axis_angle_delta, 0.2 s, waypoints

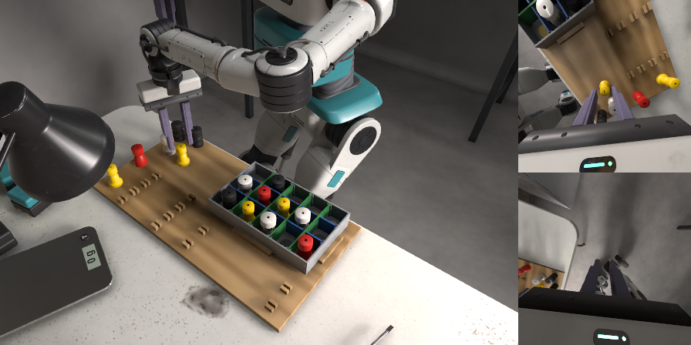R 318 -269 210, 0 0 -100, -84 -54 0, 24. L 441 86 80, 0 0 -100, 100 -3 0, 35. Base. Camera 637 828 669, -36 -64 -68, -87 49 -1

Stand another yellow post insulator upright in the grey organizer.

right position: 0.0 0.0 0.0
left position: 0.0 0.0 -1.1; rotation: -0.12 -0.96 -0.24 0.1
base: 0.0 0.0 0.0
